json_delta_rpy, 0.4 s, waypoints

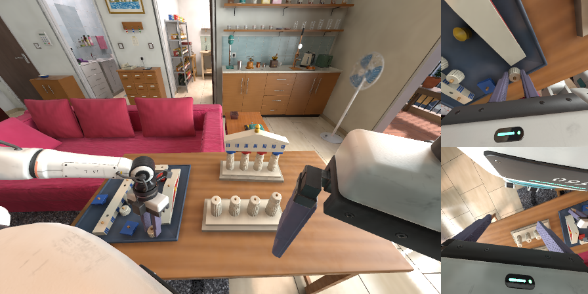R 248 -60 374, 0 0 -100, 1 100 0, 128. L 237 371 31, -24 -3 -97, 11 -99 0, 33. Base. Camera 146 42 591, 69 38 -61, 48 -88 0

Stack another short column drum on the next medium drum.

{"right": {"position": {"x": -0.2, "y": 0.2, "z": 0.0}, "rotation": {"roll": 0.1, "pitch": -0.1, "yaw": 0.5}}, "left": {"position": {"x": 10.3, "y": -12.3, "z": 51.3}, "rotation": {"roll": 0.1, "pitch": -0.3, "yaw": -0.9}, "grip": 0.16}}
